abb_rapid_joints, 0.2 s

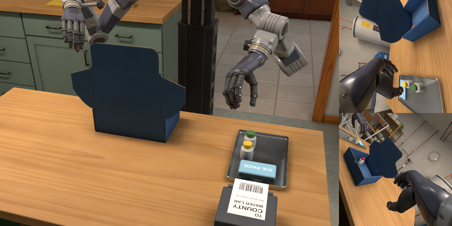R joints 92 46 -57 122 81 -74 -28, 431 -288 203, 45 12 -88, 71 55 44, 58, tips 15 11 124, 21 83 125, 4 84 125, -12 84 122, -27 86 109. L joints 58 51 -52 100 56 -78 -46, 556 286 139, 41 23 -88, -60 80 -7, 46, tips 15 -16 124, 21 -77 126, 4 -78 126, -13 -78 122, -28 -80 109. Torso joints 597. Base. Camera 1502 367 644, -83 -26 -50, -29 96 -1
T_ROB_R: MoveAbsJ [91.8,46.4,-57.4,122.1,81.3,-73.9,-28.4], vmax, fine, tool0;
T_ROB_R: g_MoveTo 57.9;
T_ROB_R: Set_thumb [15.1,10.6,124.2];
T_ROB_R: Set_index [21.0,83.4,125.5];
T_ROB_R: Set_middle [4.0,83.7,124.9];
T_ROB_R: Set_ring [-12.4,83.9,121.7];
T_ROB_R: Set_little [-27.3,86.0,108.9];
T_ROB_L: MoveAbsJ [57.9,50.7,-51.7,99.6,55.7,-77.5,-46.5], vmax, fine, tool0;
T_ROB_L: g_MoveTo 46.4;
T_ROB_L: Set_thumb [14.7,-15.9,124.3];
T_ROB_L: Set_index [21.1,-76.9,125.5];
T_ROB_L: Set_middle [3.8,-77.6,125.8];
T_ROB_L: Set_ring [-12.6,-77.9,121.9];
T_ROB_L: Set_little [-27.7,-79.7,109.1];
Set_torso [597.0];
Set_base [0.0,0.0,0.0];

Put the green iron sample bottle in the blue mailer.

T_ROB_R: MoveAbsJ [91.8,46.3,-57.5,122.0,81.2,-73.9,-28.5], vmax, fine, tool0;
T_ROB_R: Set_thumb [15.2,10.3,124.2];
T_ROB_R: Set_index [21.0,83.7,125.6];
T_ROB_R: Set_middle [4.0,83.8,124.8];
T_ROB_R: Set_ring [-12.5,83.7,121.7];
T_ROB_L: MoveAbsJ [61.1,48.7,-53.0,94.4,58.9,-74.2,-56.3], vmax, fine, tool0;
T_ROB_L: Set_thumb [15.4,-16.6,125.0];
T_ROB_L: Set_index [21.0,-76.9,125.5];
T_ROB_L: Set_middle [3.8,-77.6,125.7];
T_ROB_L: Set_ring [-12.6,-78.0,122.0];
T_ROB_L: Set_little [-27.7,-79.8,109.1];
